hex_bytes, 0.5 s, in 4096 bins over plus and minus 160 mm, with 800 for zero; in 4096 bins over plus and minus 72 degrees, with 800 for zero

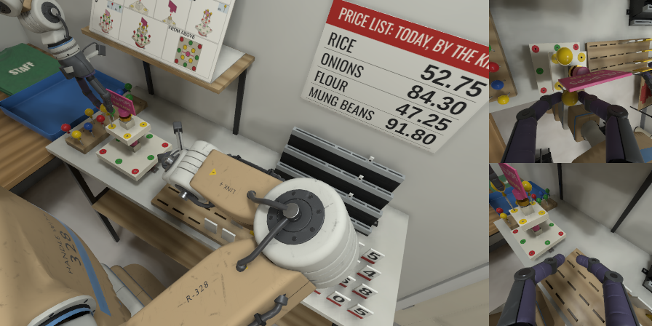R -104 546 459, -20 64 74, 97 0 26, 17, tips 0 -17 146, 0 17 146. L -324 521 583, 35 93 -13, 77 -36 -52, 20, tips 0 18 145, 0 -19 146. Base. Camera 1617, 9 77 63, 99 -12 0

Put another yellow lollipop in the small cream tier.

8047F9803800800800DCD8008008008008008007F47D9850800800800F4D800800800800800800800800800
